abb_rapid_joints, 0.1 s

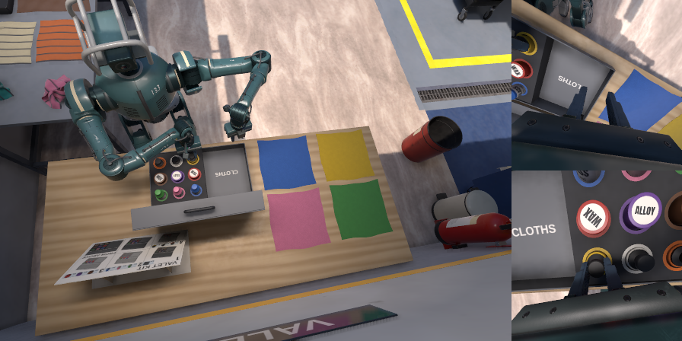R joints 89 -4 -94 103 77 -92 -66, 329 99 90, 21 -3 -98, -11 -99 1, 26. L joints 120 74 -105 120 104 -97 46, 365 319 206, 2 -1 -100, 1 100 -1, 36. Torso joints 364. Base. Camera 829 85 1287, -25 22 -94, 41 91 10
T_ROB_R: MoveAbsJ [88.7,-4.3,-93.8,103.3,77.0,-92.1,-65.7], vmax, fine, tool0;
T_ROB_R: g_MoveTo 26.2;
T_ROB_L: MoveAbsJ [119.7,74.1,-104.5,120.3,103.7,-97.0,45.8], vmax, fine, tool0;
T_ROB_L: g_MoveTo 35.7;
Set_torso [364.1];
Set_base [0.0,0.0,0.0];

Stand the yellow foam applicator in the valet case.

T_ROB_R: MoveAbsJ [88.0,-4.3,-94.7,103.1,76.1,-91.4,-65.6], vmax, fine, tool0;
T_ROB_R: g_MoveTo 25.1;
